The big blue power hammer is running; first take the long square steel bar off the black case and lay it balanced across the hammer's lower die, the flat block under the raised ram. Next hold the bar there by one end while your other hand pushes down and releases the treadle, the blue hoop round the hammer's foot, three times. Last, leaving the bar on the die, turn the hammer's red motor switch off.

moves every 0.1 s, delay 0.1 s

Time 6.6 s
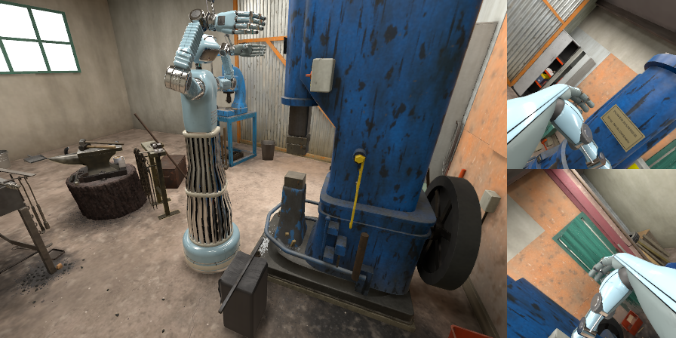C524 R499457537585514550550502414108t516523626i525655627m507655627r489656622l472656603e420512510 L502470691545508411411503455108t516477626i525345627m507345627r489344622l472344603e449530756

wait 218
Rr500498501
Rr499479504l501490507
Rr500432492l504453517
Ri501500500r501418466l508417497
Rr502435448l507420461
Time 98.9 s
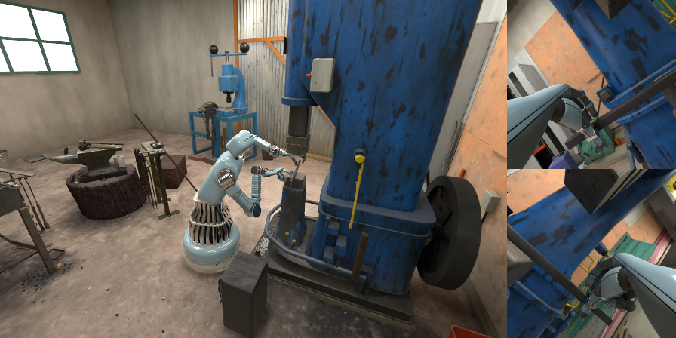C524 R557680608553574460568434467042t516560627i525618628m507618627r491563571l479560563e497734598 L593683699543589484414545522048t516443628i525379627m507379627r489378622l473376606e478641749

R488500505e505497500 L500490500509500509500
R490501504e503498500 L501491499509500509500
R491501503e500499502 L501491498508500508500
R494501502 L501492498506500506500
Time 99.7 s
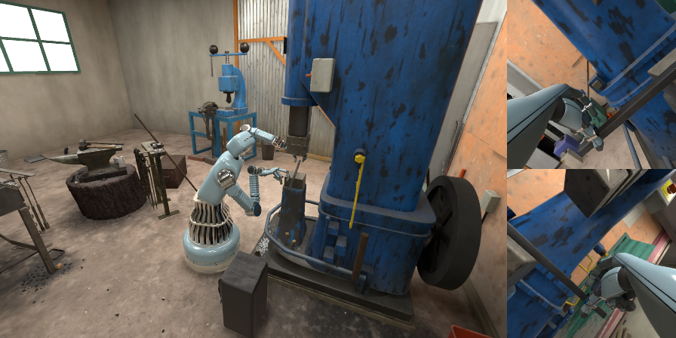C524 R551681611553574460568434467042t516560627i525618628m507618627r491563571l479560563e497733599 L593677699521598506406518529048t516443628i525379627m507379627r489378622l473376606e482627742

hold
hold
L499500500500500500500
hold
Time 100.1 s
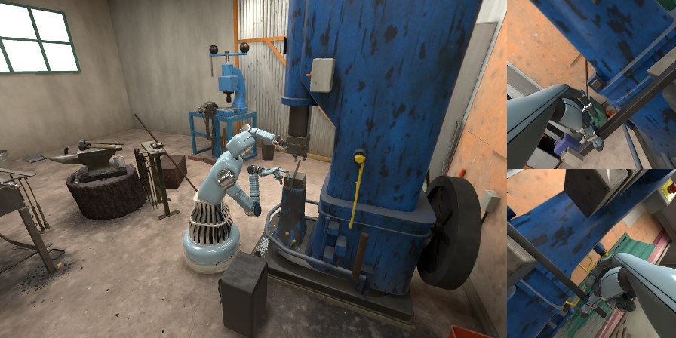C524 R551681611553575460568434467042t516560627i525618628m507618627r491563571l479560563e497733599 L593677699520598507406517529048t516443628i525379627m507379627r489378622l473376606e482627742

hold
hold
hold
R499502499 L500500499
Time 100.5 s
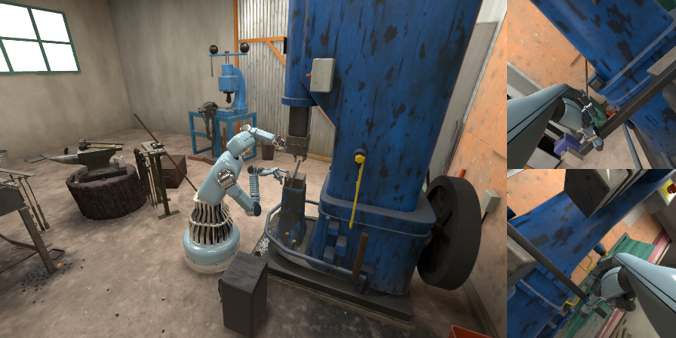C524 R551681611553575460568434467042t516560627i525618628m507618627r491563571l479560563e497733599 L593677699520598507406517529048t516443628i525379627m507379627r489378622l473376606e482627742

hold
L499500499
hold
hold
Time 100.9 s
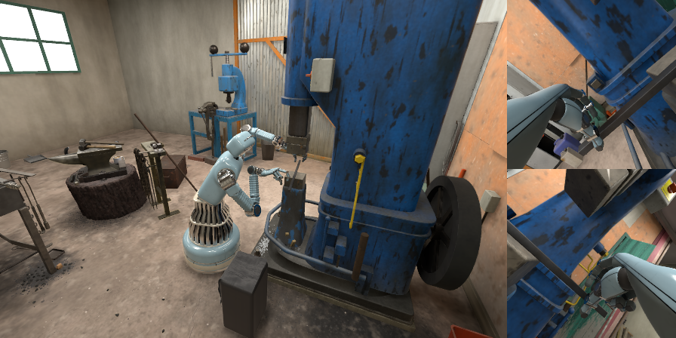C524 R551681610553575460568434467042t516560627i525618628m507618627r491563571l479560563e497734599 L593677699520598506406517529048t516443628i525379627m507379627r489378622l473376606e482628742

hold
hold
hold
hold
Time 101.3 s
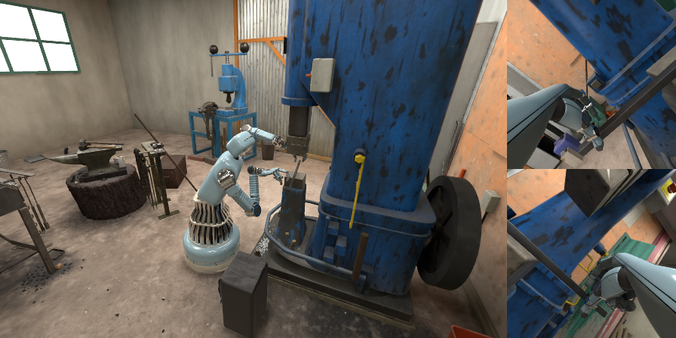C524 R551681610553575460568434467042t516560627i525618628m507618627r491563571l479560563e497734599 L593677699520598506406517529048t516443628i525379627m507379627r489378622l473376606e482627742

hold
hold
hold
hold
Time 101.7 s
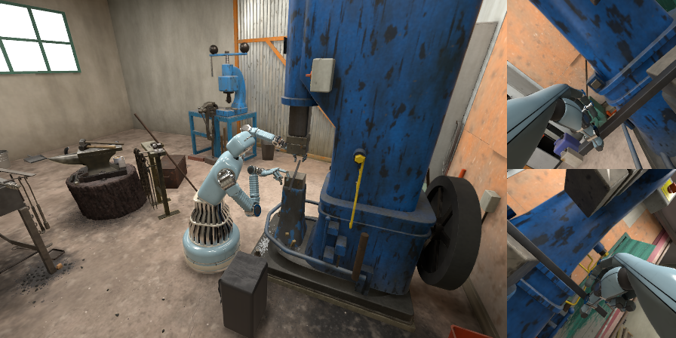C524 R551681610553575460568434467042t516560627i525618628m507618627r491563571l479560563e497734599 L593677699520598506406517529048t516443628i525379627m507379627r489378622l473376606e482627742

hold
hold
hold
hold
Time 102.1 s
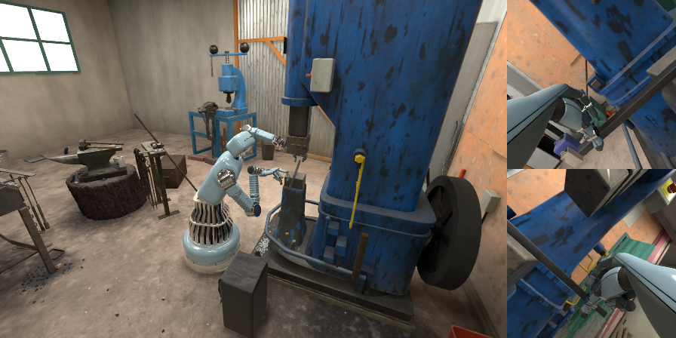C524 R551681610553575460568434467042t516560627i525618628m507618627r491563571l479560563e497734599 L593677699520598506406517529048t516443628i525379627m507379627r489378622l473376606e482627742

hold
hold
hold
hold
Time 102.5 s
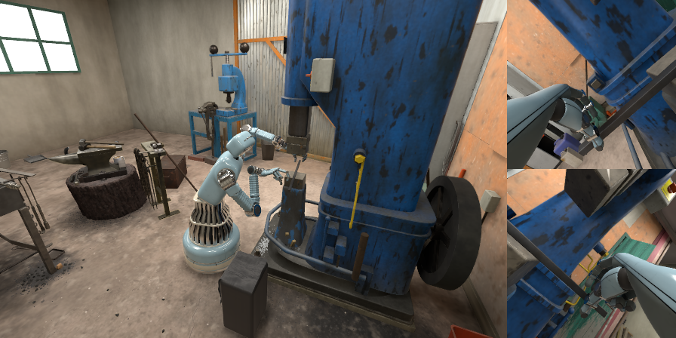C524 R551681610553575460568434467042t516560627i525618628m507618627r491563571l479560563e497734599 L593677699520598506406517529048t516443628i525379627m507379627r489378622l473376606e482627742

hold
hold
hold
hold
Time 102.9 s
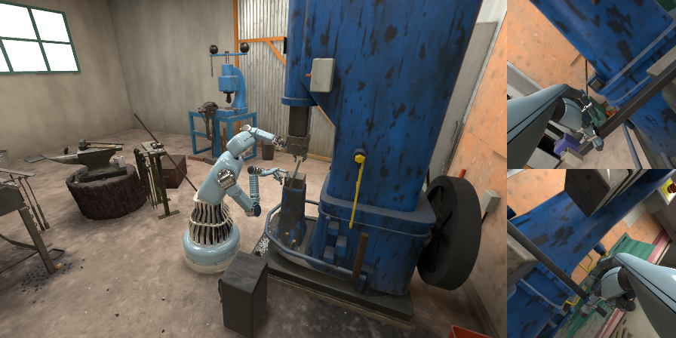C524 R551681610553575460568434467042t516560627i525618628m507618627r491563571l479560563e497734599 L593677699520598506406517529048t516443628i525379627m507379627r489378622l473376606e482627742

hold
hold
hold
hold
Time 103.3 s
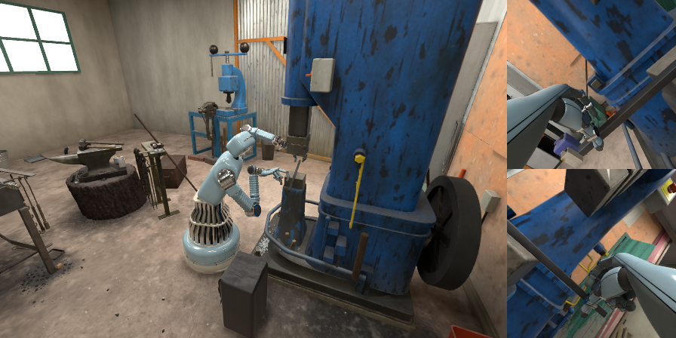C524 R551681610553575460568434467042t516560627i525618628m507618627r491563571l479560563e497734599 L593677699520598506406517529048t516443628i525379627m507379627r489378622l473376606e482627742

hold
hold
hold
hold
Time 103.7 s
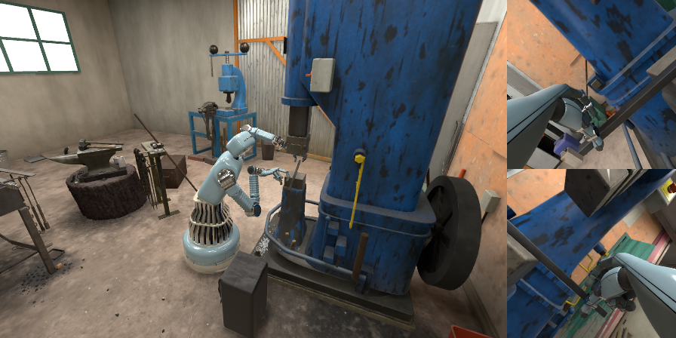C524 R551681610553575460568434467042t516560627i525618628m507618627r491563571l479560563e497734599 L593677699520598506406517529048t516443628i525379627m507379627r489378622l473376606e482627742

hold
hold
hold
hold
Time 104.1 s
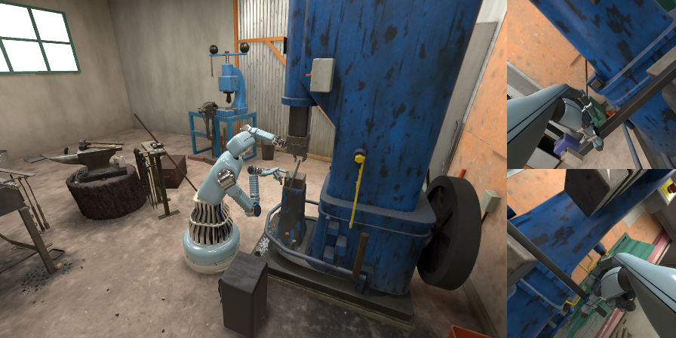C524 R551681610553575460568434467042t516560627i525618628m507618627r491563571l479560563e497734599 L593677699520598506406517529048t516443628i525379627m507379627r489378622l473376606e482627742

hold
hold
hold
hold
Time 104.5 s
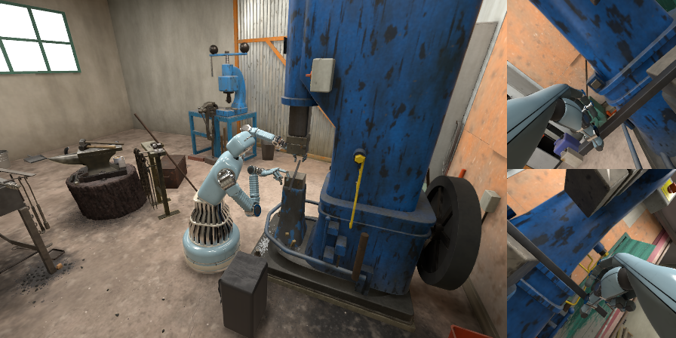C524 R551681610553575460568434467042t516560627i525618628m507618627r491563571l479560563e497734599 L593677699520598506406517529048t516443628i525379627m507379627r489378622l473376606e482627742

hold
hold
hold
hold
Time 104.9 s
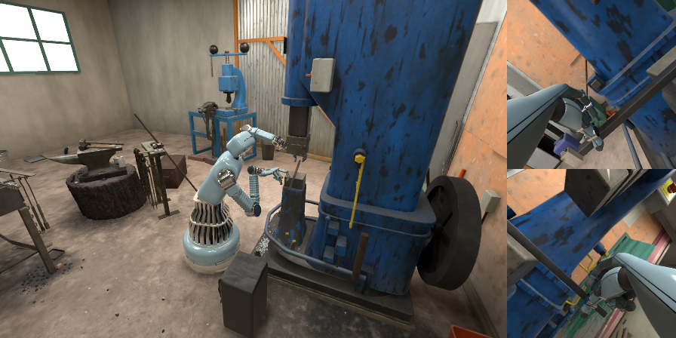C524 R551681610553575460568434467042t516560627i525618628m507618627r491563571l479560563e497734599 L593677699520598506406517529048t516443628i525379627m507379627r489378622l473376606e482627742

hold
hold
hold
hold
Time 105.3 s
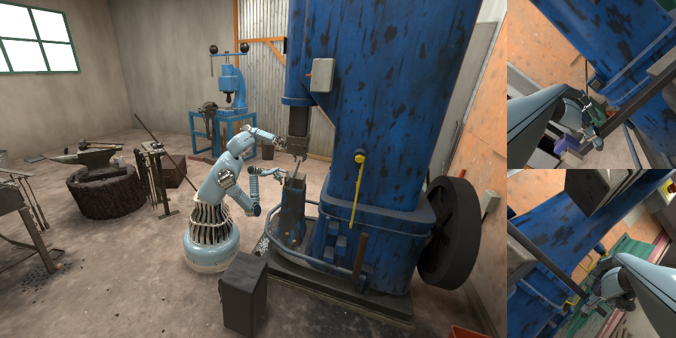C524 R551681610553575460568434467042t516560627i525618628m507618627r491563571l479560563e497734599 L593677699520598506406517529048t516443628i525379627m507379627r489378622l473376606e482627742

hold
hold
hold
hold
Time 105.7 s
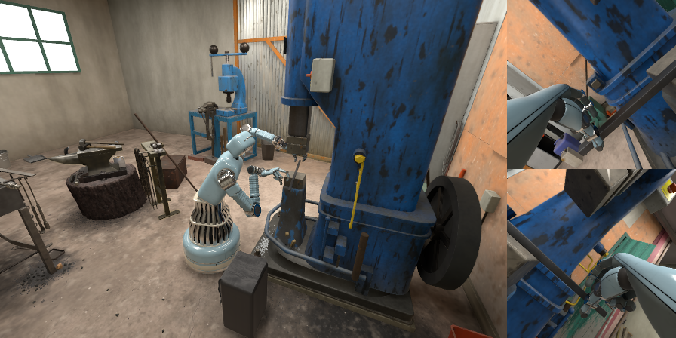C524 R551681610553575460568434467042t516560627i525618628m507618627r491563571l479560563e497734599 L593677699520598506406517529048t516443628i525379627m507379627r489378622l473376606e482627742

hold
Li500499501
Lt500507501i500491502m500495501r500505500l500501500
Lt500518502i500480502m500485502r499526493l501512501
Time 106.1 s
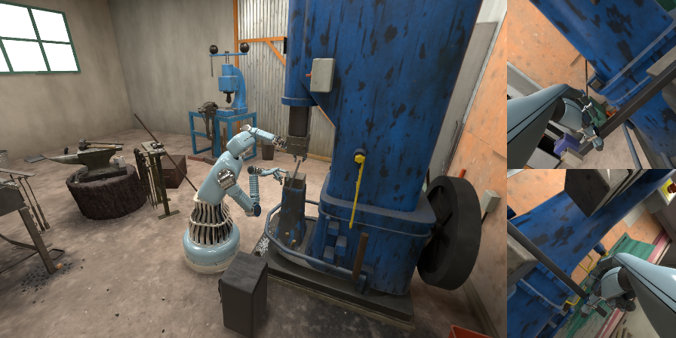C524 R551681610553575460568434467042t516560627i525618628m507618627r491563571l479560563e497734599 L593677699520598506406517529050t516444628i525377628m507378628r489379622l473376606e482627742

Lt500528500i500475500m500475501r500548474l504541492
Lt500526498i500476498m500473499r501549461l507558468
Lt500519497i500484498m500480498r502531463l506547462
Lt500510497r501513474l503522468
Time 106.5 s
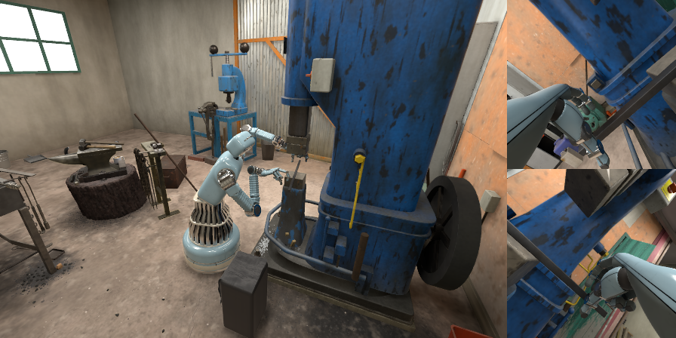C524 R551681610553575460568434467042t516560627i525618628m507618627r491563571l479560563e497734599 L593677699520598506406517529108t516473628i525347628m507348628r489433585l478433580e482627742

Lr501504488l502506485
Lr501501494l501502494
Ll501501496
Rt510506500i501510501m500503502r500500501 Lt500501500
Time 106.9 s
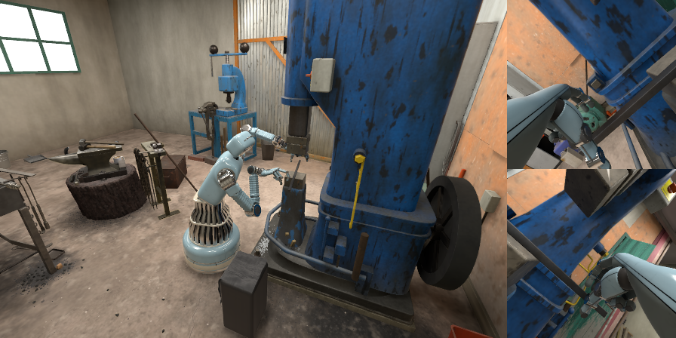C524 R551681610553575460568434467042t516560627i525618628m507618627r491563571l479560563e497734599 L593677699520598506406517529108t516477626i525344628m507345628r491437573l479439565e482627742

Rt539524491i502533500m500525506r500499514l500501502
Rt554544472i503562485m499555502r496534553l498509529
Rt544558451i503572461m498582476r489599551l487554550
Rt510557443i501547468m497571462r490636505l478600527
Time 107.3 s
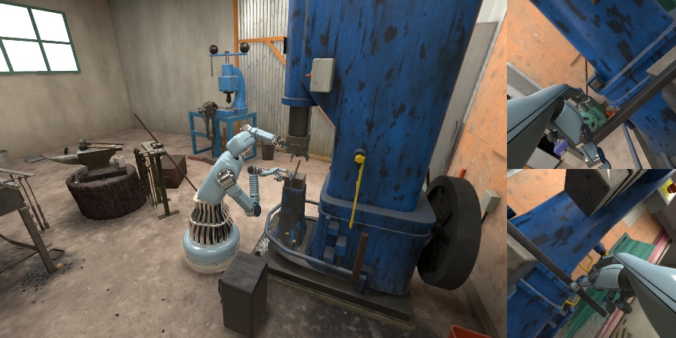C524 R551681610553575460568434467056t564590613i528666623m507658633r489574609l478562580e497734599 L593677699520598506406517529108t516478627i525344628m507345628r491437572l479439563e482627742

Rt489539459m498539470r494607471l477605484
Rt488518481i500508489m499510489r499549465l486558474
Rt493505496i500490511m500496505r500512486
Rt498494510i497429536m500451535r501485515l501497503
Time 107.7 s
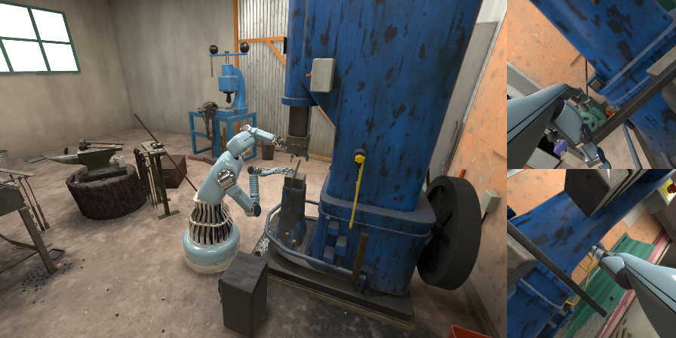C524 R551681610553575460568434467052t563637563i529700594m505711601r481701596l457669587e497734599 L593677699520598506406517529108t516478627i525344628m507345628r491437572l479439563e482627742

Rt494485521i493376512m500382526r505418537l505459526
Rt484477527i493382460m501364476r509367502l517406512
Rt478478522m502403436r508382452l520397473
Rt480483514m501463442r504437432l508429449
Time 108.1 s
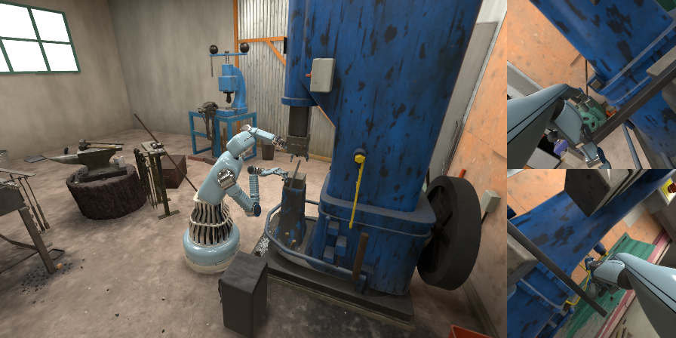C524 R551681610553575460568434467000t548617589i521566581m506569595r489572605l472579602e497734599 L593677699520598506406517529108t516478627i525344628m507345628r491437572l479439563e482627742

Rt489492505r501486458l506477460
Rt495497501i500499495m500499494l505499482
Rt496498499i501501497m500500497l501501493
Rt499497500r500500498
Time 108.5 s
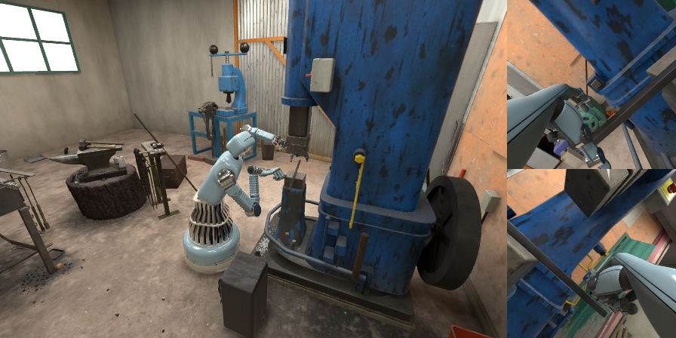C524 R551681610553575460568434467000t540610593i520562575m506563570r490558564l478557559e497734599 L593677699520598506406517529108t516478627i525344628m507345628r491437572l479439563e482627742

Rt499498499i500501498l501500498
Rt499498500
Rt499498499i500502499
hold
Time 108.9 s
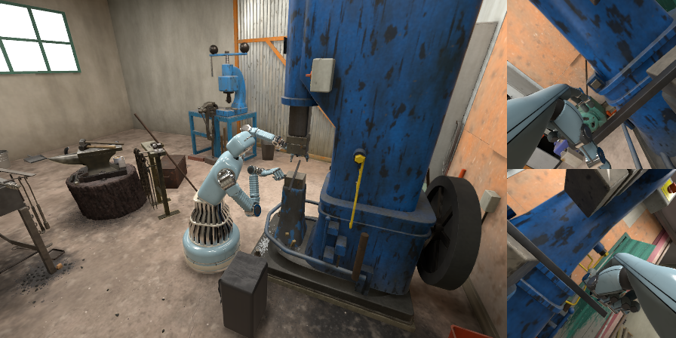C524 R551681610553575460568434467000t540608591i519562574m506563569r490558562l478557557e497734599 L593677699520598506406517529108t516478627i525344628m507345628r491437572l479439563e482627742

Rt499499498i500502500
hold
Ri500502499
Rt499499500
